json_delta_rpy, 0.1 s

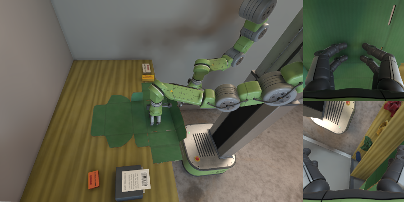R 308 -78 829, 0 1 -100, 88 47 0, 126, tips 18 -101 127, 18 103 128, -18 97 133, -18 -100 130. L 559 42 796, 1 1 -100, 0 100 1, 35, tips 19 28 145, 18 -23 144, -18 -23 144, -18 25 145. Base. Camera 679 528 1546, -13 -64 -76, -99 12 7

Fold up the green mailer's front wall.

{"right": {"position": {"x": 12.0, "y": 0.0, "z": 1.5}, "middle": {"middle_x": 0.0, "middle_y": 1.2, "middle_z": -0.9}}, "left": {"grip": 0.34}}
